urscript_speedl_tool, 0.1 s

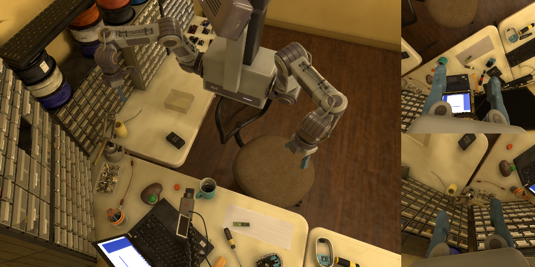R -345 809 713, 0 100 -1, 43 -1 -90, 72. L 301 795 408, -2 100 -2, 41 -1 -91, 72. Base. Camera 1282, -2 85 53, 100 2 0

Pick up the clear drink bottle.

speedl(in_tool([0.000, 0.000, 0.000, 0.00, 0.00, 0.00]), a=5) # right
rq_move(0) # right
speedl(in_tool([0.000, 0.000, 0.000, 0.00, 0.00, 0.00]), a=5) # left
rq_move(0) # left
set_base([0.281, -0.055, -0.21])
